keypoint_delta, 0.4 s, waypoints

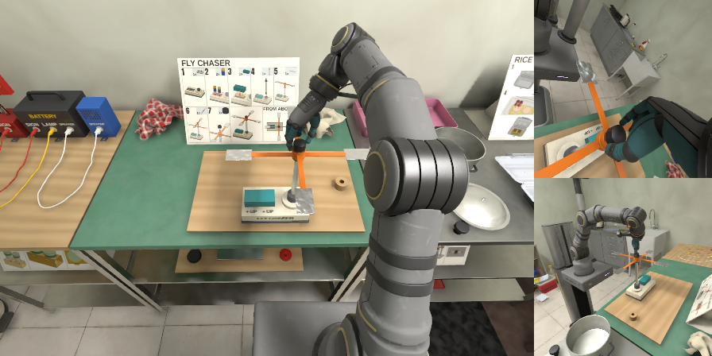R 76 413 445, 0 100 0, -87 0 -50, 22, tips 12 16 104, 13 64 106, 5 36 62. Base. Head 1 50. Camera 698, 0 77 64, 100 0 0

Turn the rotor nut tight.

R500500500494500497506500504t500501500i500491500m500500500 E500500
